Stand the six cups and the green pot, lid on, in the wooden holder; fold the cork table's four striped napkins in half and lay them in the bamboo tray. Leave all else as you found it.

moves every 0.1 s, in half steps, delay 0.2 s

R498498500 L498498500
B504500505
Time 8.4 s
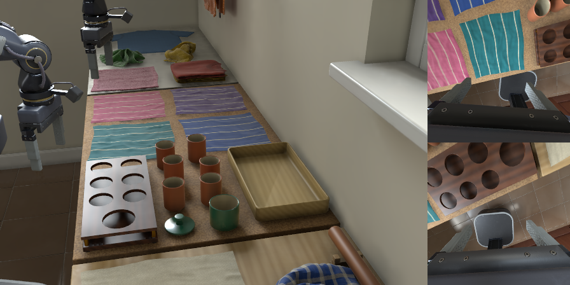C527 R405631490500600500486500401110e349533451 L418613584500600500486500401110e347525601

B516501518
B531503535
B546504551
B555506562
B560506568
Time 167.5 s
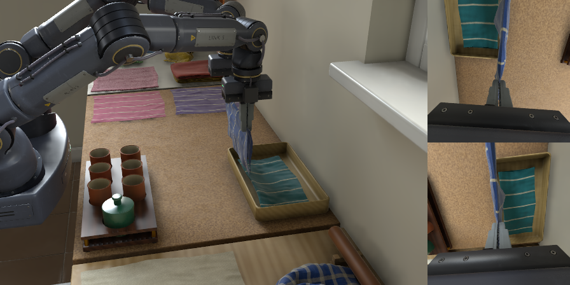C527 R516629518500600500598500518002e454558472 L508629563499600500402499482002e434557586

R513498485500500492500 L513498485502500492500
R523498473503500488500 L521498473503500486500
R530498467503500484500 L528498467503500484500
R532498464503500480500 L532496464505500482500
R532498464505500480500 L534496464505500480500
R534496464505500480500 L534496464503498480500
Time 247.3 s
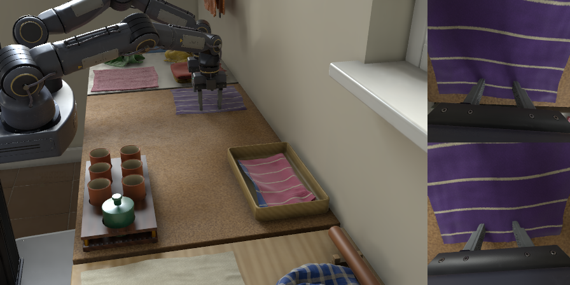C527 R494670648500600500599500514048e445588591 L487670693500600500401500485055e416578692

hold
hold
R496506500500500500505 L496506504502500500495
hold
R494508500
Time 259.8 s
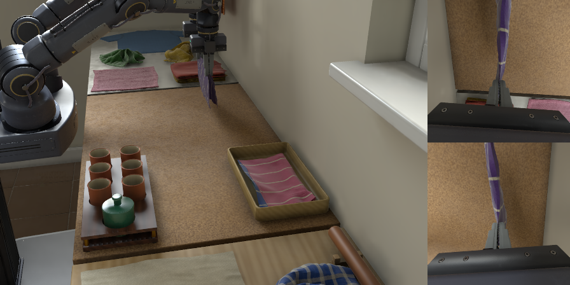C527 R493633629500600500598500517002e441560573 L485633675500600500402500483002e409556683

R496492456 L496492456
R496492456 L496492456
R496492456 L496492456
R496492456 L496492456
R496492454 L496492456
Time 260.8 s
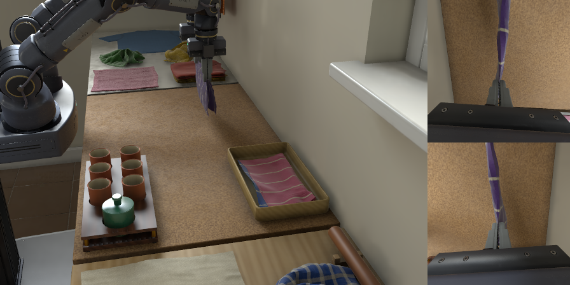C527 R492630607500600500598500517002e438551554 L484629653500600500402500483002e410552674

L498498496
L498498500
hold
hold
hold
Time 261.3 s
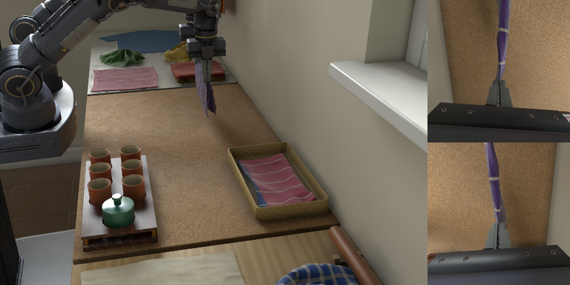C527 R492629605500600500598500517002e437550552 L483629650500600500402500483002e410552672

L498498502
R500500502
L498500502
L496500502
hold
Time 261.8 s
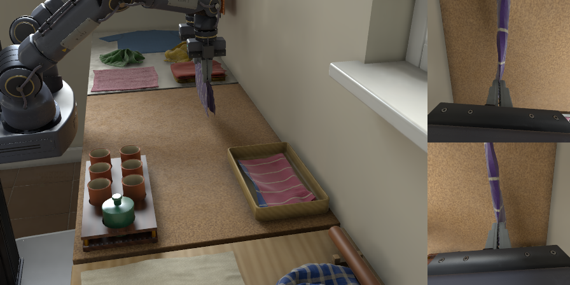C527 R492629605500600500598500517002e437550552 L483629651500600500402500483002e410552672

hold
hold
hold
hold
hold
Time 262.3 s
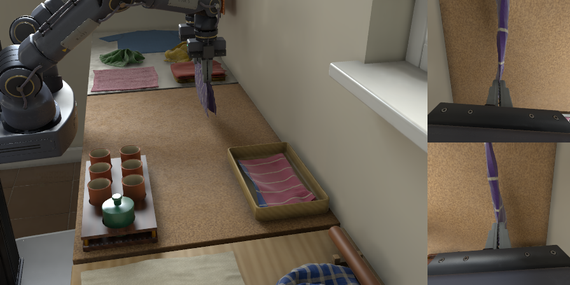C527 R492629605500600500598500517002e437550552 L483629651500600500402500483002e410552672

hold
hold
B500498500
B500490499
B499479497
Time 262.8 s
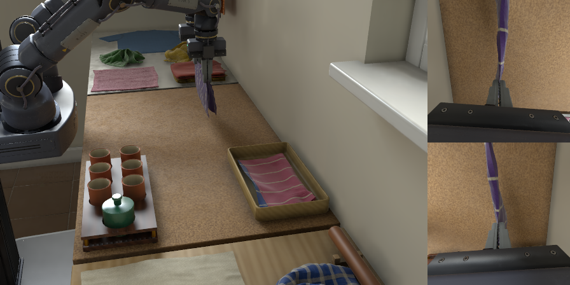C527 R492629605500600500598500517002e437550552 L483629651500600500402500483002e410552672

B498466495
B498455493
B498446492
B498440491
B497433490
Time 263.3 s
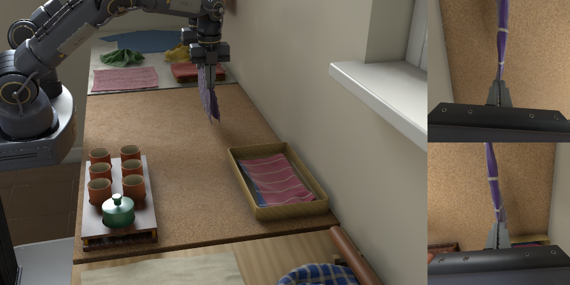C527 R495629587500600500599500516002e439550539 L487629633500600500401500484002e413552659

B497431490
B497432490
B497432490
B497436491
L498498500 B498444492
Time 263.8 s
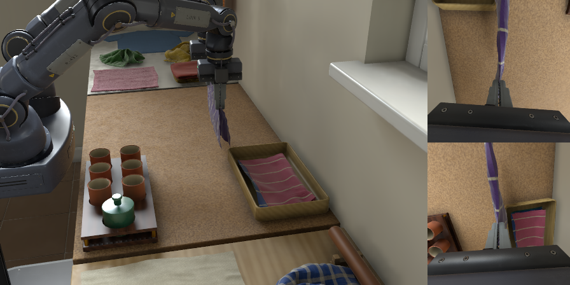C527 R502629549500600500599500512002e444550503 L495629595500600500401500488002e422551624

B498453493
B498463494
B499473496
B500487498
hold
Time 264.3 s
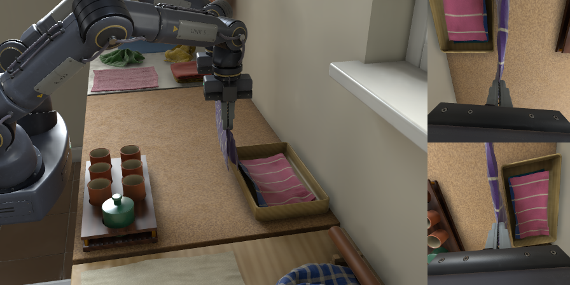C527 R505630519500600500600500510002e447550473 L500629566500600500400500490002e428552595

hold
hold
hold
R498498496
hold
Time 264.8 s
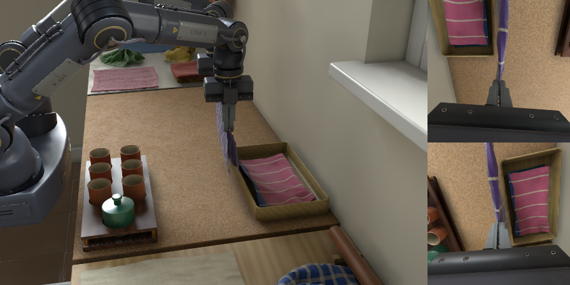C527 R506629518500600500600500510002e447550470 L501629564500600500400500490002e429552591

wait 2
R506498494500500498500 L504498494500500498500
R515498489500498494500 L513498487502498494500
R525498479500498490500 L523498479502498490500
R531498476503498488500 L529498475503498488500
R535496472503498486500 L533498472501498486500
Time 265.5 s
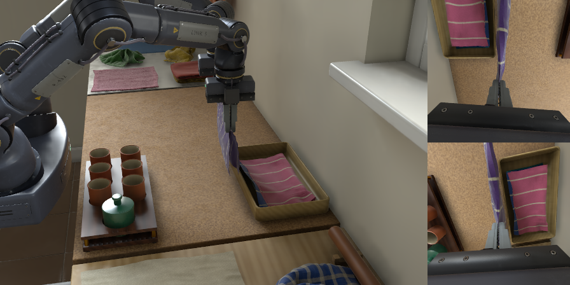C527 R507629516501600500599499510002e447550469 L502629563501600500401501490002e430552590

R537496472503496486500 L533498472503496486500
R537496474501496486500 L531496472503496486500
R537496474501498486500 L533496472503498486500
R537496474503498486500 L533496472501498484500
R535496474503496486500 L533498472501496486500
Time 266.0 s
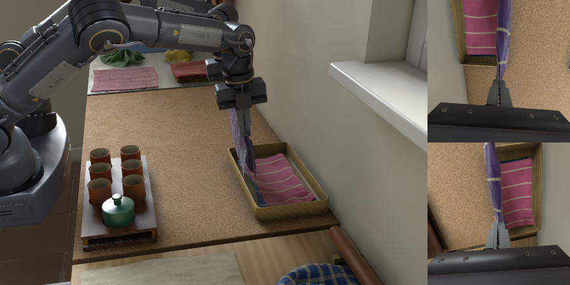C527 R517629509512599502598488513002e447550465 L510629555512599502402512487002e432554584

R535496474503496486500 L533496474503496486500
R537496476503498484500 L535498474503498484500
R539498476503498484500 L535498476503498482500
R541498478503496482500 L537498476503496482500
R541498482503496482500 L539498482503496482500
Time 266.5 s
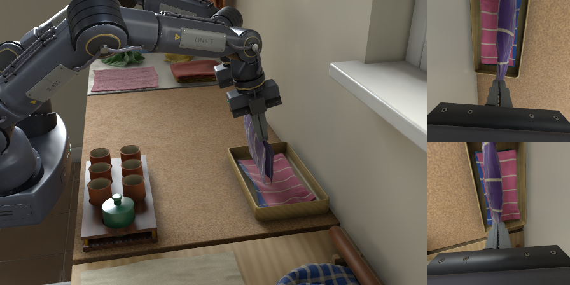C527 R526629502524597504596475515002e446551461 L520629548525597504404525485002e434556577

R543498486503498482500 L541498486503498482500
R544498492503500482500 L542498492503500482500
R546500496503500482500 L544500498503500480500
R546502502503500480500 L544502504503500480500
R546504508503500478500 L544504508503500478500
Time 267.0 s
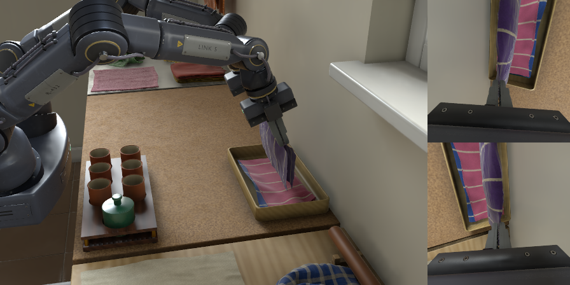C527 R538629498539592507591461516002e448553459 L530628543539592507410540484002e437560571

R540510510503500480500 L538512508503500482500
R530520507503500486500 L530520507503500486500
R518524505502500492500 L516522505
R508518502 L506520504
R500510502 L500510502
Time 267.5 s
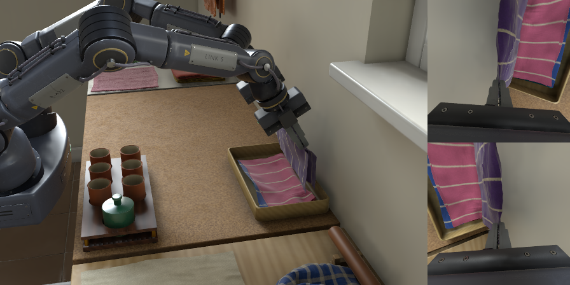C527 R549632499552585509583447515002e451557461 L541631544553584509417554485002e439565568

hold
hold
hold
hold
hold
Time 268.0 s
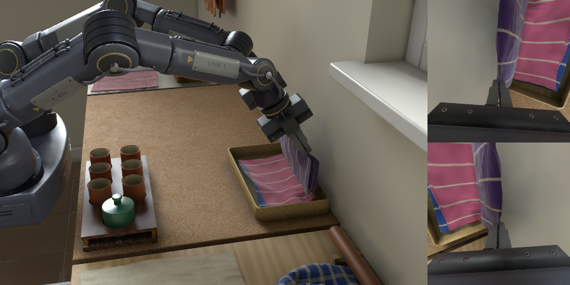C527 R550634499554584510583446515002e452559461 L542634544554584509417554485002e440567568

hold
hold
hold
hold
hold
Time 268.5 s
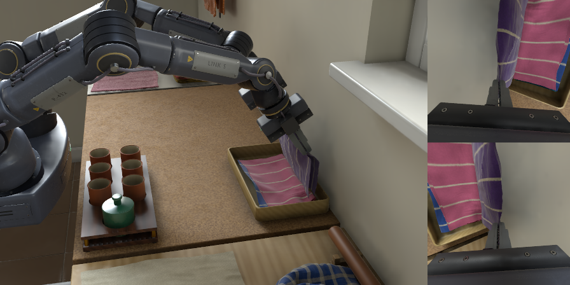C527 R550634499553584510583446515002e452559461 L542634544553584509417554485002e440567568

R500502502 L498502502
R502508502 L500508502
R502514502 L502514504
R502516500 L502518504
R492516500498500502500 L492516502500500502500
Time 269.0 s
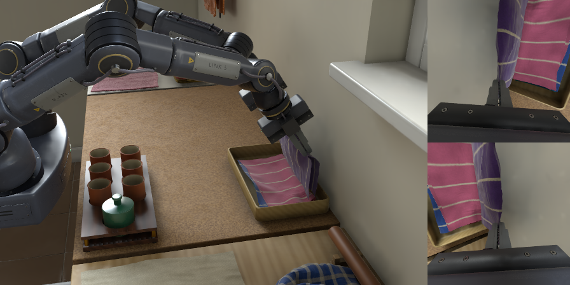C527 R551636499553584510583446515002e452560461 L543636544553584509417554485002e440567568

R482512497498500504500 L482512497500500504500
R476508497498500506500 L476510497500500506500
R476510497500500506500 L476510497498500506500
R478514497500500506500 L476512497498500506500
R478514497500500506500 L476514497498500506500
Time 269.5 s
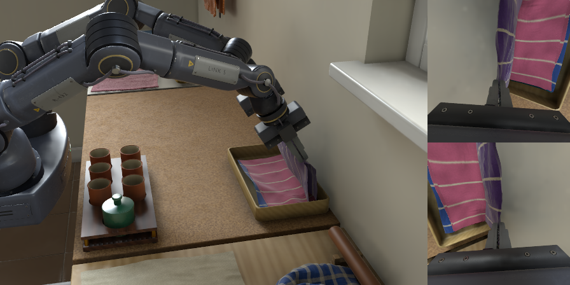C527 R548639498551586509584448515002e453560461 L540640544551586509416552485002e440568568

R478514497498500508500 L478514497500500506500
R478514497498500508500 L478516499500500508500
R478516499498500510500 L478516499498500510500
R478516499498500510500 L478518497497500512500
R478516499497500512500 L478518497497500512500
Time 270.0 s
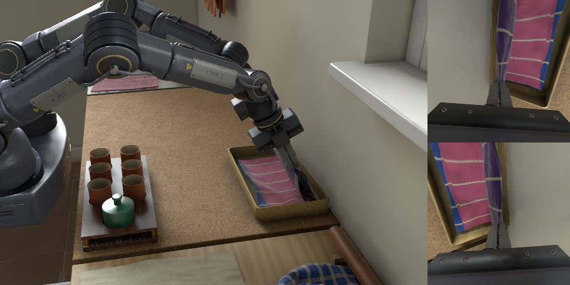C527 R543644498545589508587454516002e452560460 L535644543545589508413546485002e440566569

R478516497497500512500 L480518497498500510500
R480516497498500510500 L480516497498500510500
R480518497498500510500 L480516497498500510500
R480518497498500510500 L480516499498500510500
R482516499500500510500 L480518499498500510500
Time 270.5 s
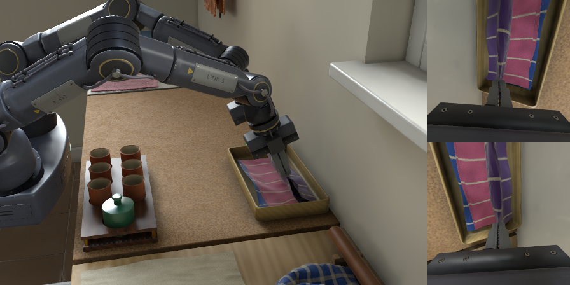C527 R538649497536593506591463517002e453561460 L530649542536593506409537484002e441568570

R482516499500500508500 L480518497498500510500
R482518497498500508500 L482518497500500510500
R480520497498500508500 L482518499500500508500
R482518497498500508500 L482518499498500508500
R482518497498500510500 L480518499498500508500
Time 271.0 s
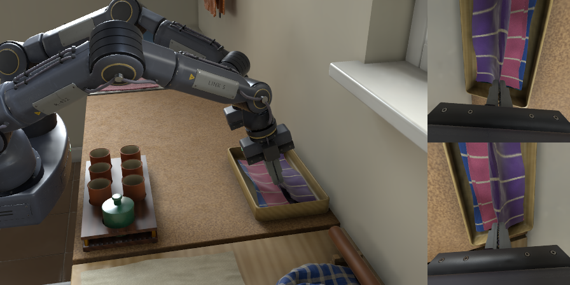C527 R534654496529596505594471517002e454563460 L526654542528596505406529483002e442571570

R482516497498500510500 L482518497498500508500
R482518497498500510500 L482518497498500510500
R482518497500500508500 L482518497498500510500
R484518499500500508500e508520496 L482518499500500510500
R484518499498500510500 L484518497500500508500
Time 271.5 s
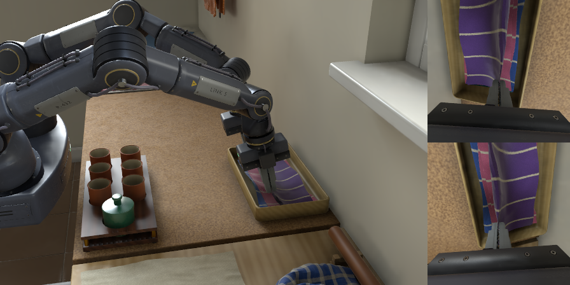C527 R530659495520598503596479517002e455566461 L522659541521598503404521483002e443573570

R486514499498500508500 L486516499498500508500
R488510499498500506500 L490512500498500506500
L494504502
R496500500
hold
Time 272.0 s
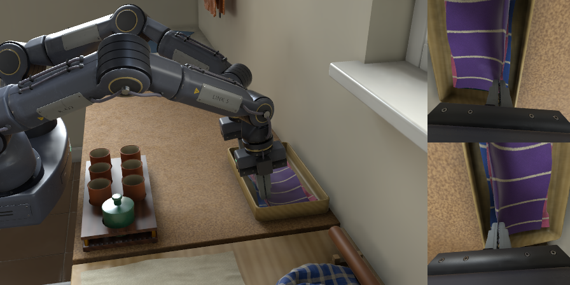C527 R527663495514599502597486517002e457569460 L519663540514599502403514483002e444577570

hold
R498498502500500500518 L498498502500500500518
hold
hold
R498498500
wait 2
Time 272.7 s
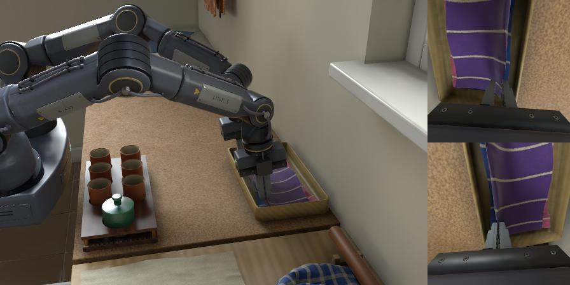C527 R527663495514599502597486518010e457569461 L519663540514599503403514483019e444577570

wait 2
R496492502 L496492500
R496484502500500502500 L494486500500500502500
R494476500500500504500 L492476500500500504500
R492470500500500504500 L490470500498500504500
R492468502500500504500 L490468498498500504500
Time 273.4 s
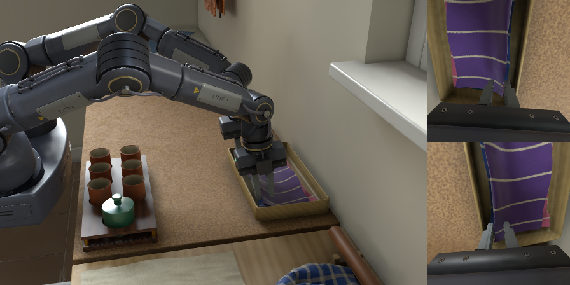C527 R527662495513599502598487517020e457568460 L519662540513599503402513483020e444576570

R490466501500500506505 L490468498498500506505
R492466500498500508500 L490468500500500508500
R492468500498500508509 L492468500500500508509
R488470499498500508500 L488468499498500508500
R484470497500500508514 L484470497498500508511
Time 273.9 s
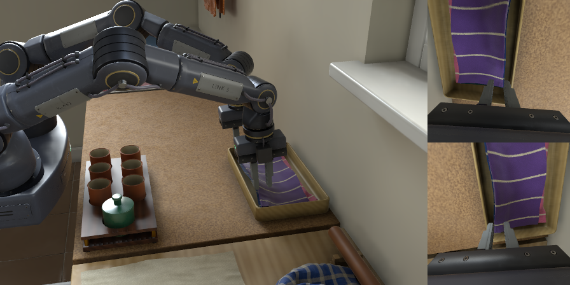C527 R525654494508600502598492518020e455566461 L517654540508600502402508483020e443574570

R480470497500500506500 L482470499
R480472497500500504508 L480474497500500504508
R478474497498500504500 L476476497500500504500
R476478497498500504504 L476478497500500504504
R478480497 L478480497
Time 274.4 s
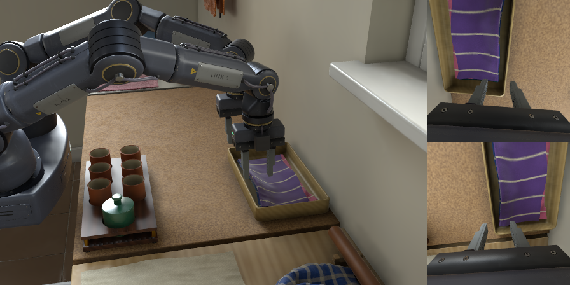C527 R522647494503600501598497518046e453562460 L514647539503600501402503482046e442571570

R484486499500500502500 L482486499498500502500
R492492500 L490492500
hold
hold
R500500506500500500496 L492494508500500500503
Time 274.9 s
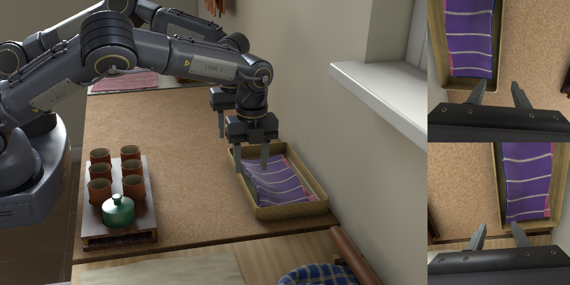C527 R518643493500600500598500518050e451559459 L509643539500600500402500482050e440567572

R501502512 L483492517500500500510
R503504522500500498500 L473488527
R507506526 L466486532500500500517
R507506528500500496497 L464484534
R507508528 L464486536500500500506e482472539
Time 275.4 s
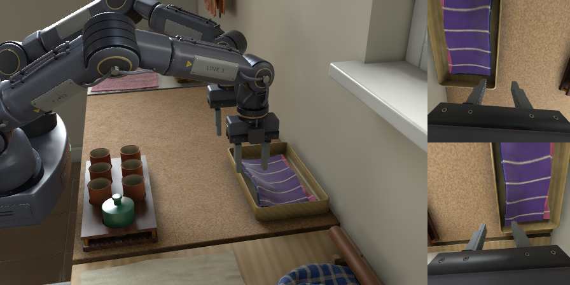C527 R518644495500600500598500518046e452560461 L507642541500600500402500482054e438563575

R509508528500500496497 L464486534
R509508528 L464484534500500502507
R507510528500500498497 L464484534
R507508526 L464484536500500500507
R507510526500500498497 L464484534
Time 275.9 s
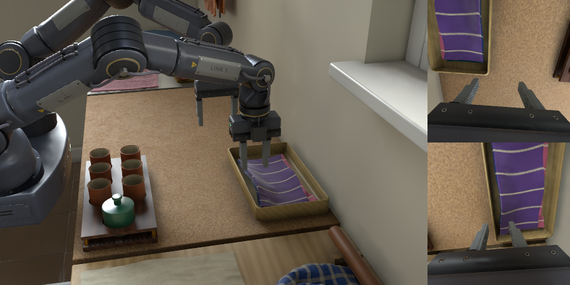C527 R521646502503600500598497518040e455562465 L498639550500600500402500482080e432554585

R507510524500502496500 L464484534500500500506
R505516522500502496497 L464486534
R505520520 L464486534500500502507
R503524514502498498497 L464486534
R502526508 L464484532500500500507
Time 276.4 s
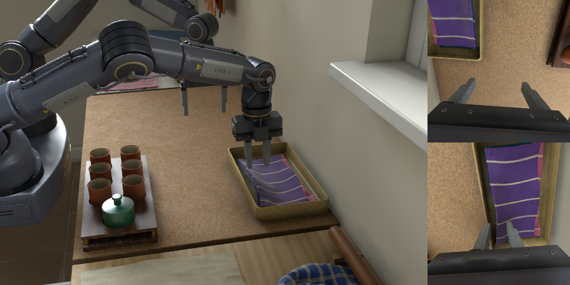C527 R523650509505600500598495517031e457566470 L490635559500600500402500483093e424547593

R500526502500500500497 L464484532
R500528500 L464484532502500500503
R498524500500500500497 L471488529
R498516498 L477492521
R498506500500500500497 L488494509
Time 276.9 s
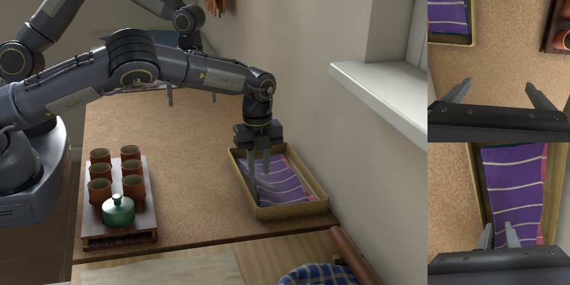C527 R524657511505600501598495517025e459570472 L481631568500600500402500482110e416541599

R498502500
R498500500500500500497
hold
R498498500500500500497
hold
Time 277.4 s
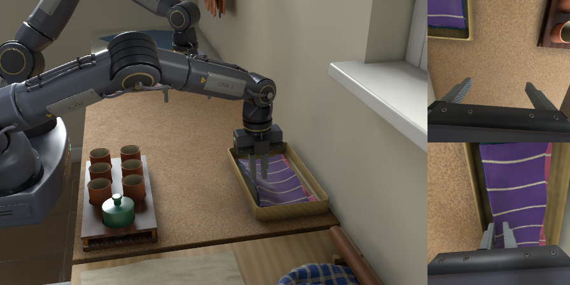C527 R524659511505600501598495517016e459571472 L479630571500600500402500482110e413539600

R496498500500500498497
R496500500
R496502500500500500497
R498504500
R496504500
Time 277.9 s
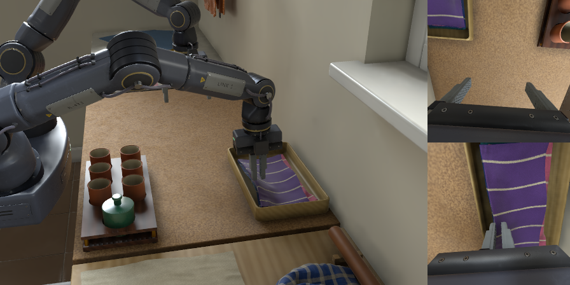C527 R524659511505600501598494517010e459571472 L479630571500600500402500482110e413539600

R496504498
R496506498
R496506500
R496506500
R496504500
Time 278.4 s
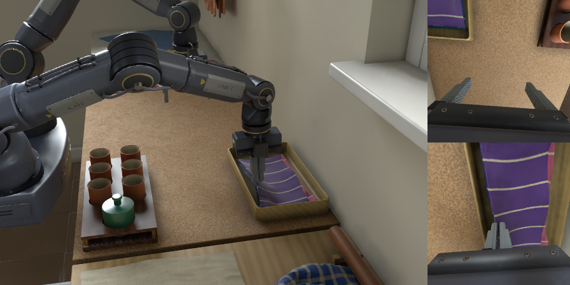C527 R524661511505600501598495517004e459572472 L479630571500600500402500482110e413539600

R496504500500500498500
R494506500
R494506498
R496506498
R496504500
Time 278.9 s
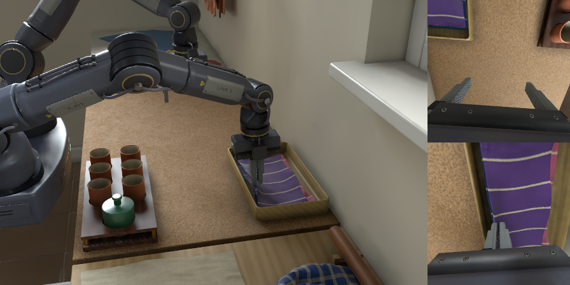C527 R523663511506600501598494517004e459572472 L479630571500600500402500482110e413539600

R496504500
R496504500
R496506500
R496506500
R496506500
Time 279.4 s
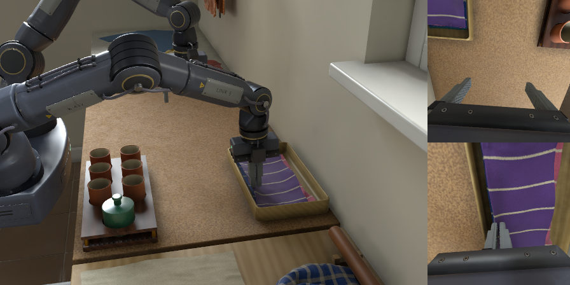C527 R523664511506600501598494517004e459572472 L479630571500600500402500482110e413539600

R498504500
R498506500
R498498500
hold
hold
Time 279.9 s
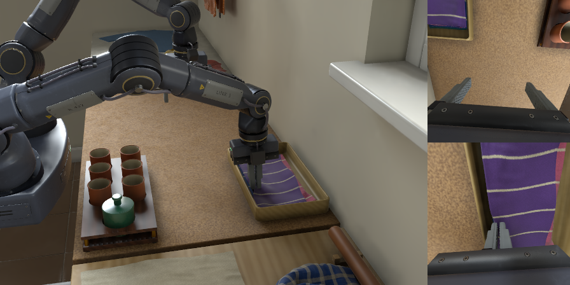C527 R523666511506600501598494517004e460573472 L479630571500600500402500482110e413539600

hold
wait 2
R498488498
R498474498
R498460500
R498452502500500502500
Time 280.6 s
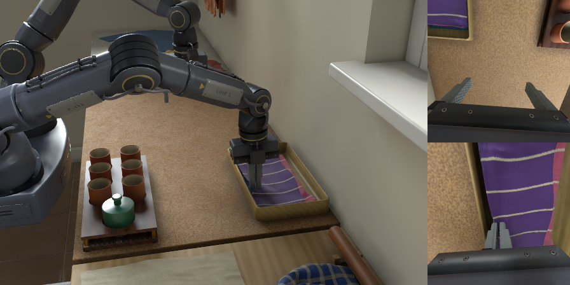C527 R523664511506600501598494517004e460572472 L479630571500600500402500482110e413539600

R498446500
R496444500500500502500
R490446500500500502500
R482450499500500502516
R472456499
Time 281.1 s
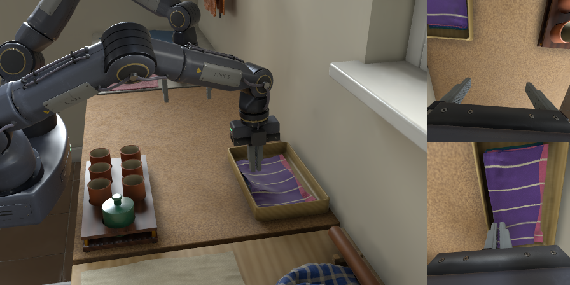C527 R522652511504600501598496517004e457566471 L479630571500600501402500482110e413539600

R464460498500500502531
R456466500
R452472500500500502526
R450476499
R450476499500500502514
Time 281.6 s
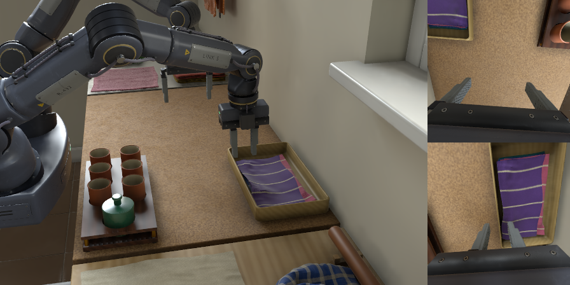C527 R514642511503600501598497517042e452557468 L479630571500600500402500482110e413539600

R450476499
R450476499500500502514
R450476498
R450476498498500502514
R450476498
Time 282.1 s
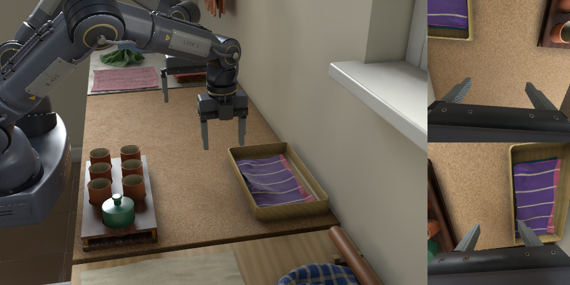C527 R501636511502600501598498517076e445548465 L479630571500600500402500482110e413539600

R450478499500500502514
R450478499
R450478499500500502507
R458480500
R470486499
